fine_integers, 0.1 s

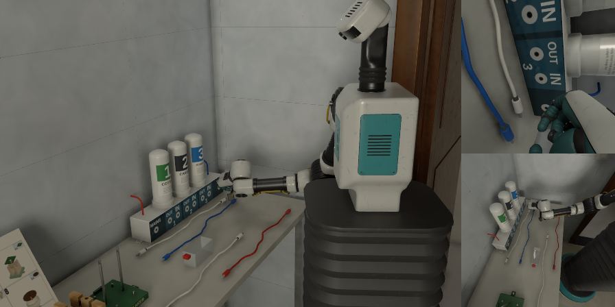R 407 -583 875, -27 -64 -72, 92 -39 0, 8, tips 17 30 106, 18 63 107, 6 43 74, -10 40 66, -21 39 60. Base. Camera 225 1166 1646, 10 -94 -33, -99 -9 -4
40699,-58315,87463,21531,14301,-8714,834,1723,3006,10650,1798,6348,10746,565,4332,7404,-972,4018,6620,-2090,3945,5986,0,0,0

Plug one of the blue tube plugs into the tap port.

40611,-58493,85692,21531,14297,-8709,814,1721,3000,10650,1790,6351,10739,556,4327,7407,-977,4017,6536,-2065,3948,5996,-13,5,5
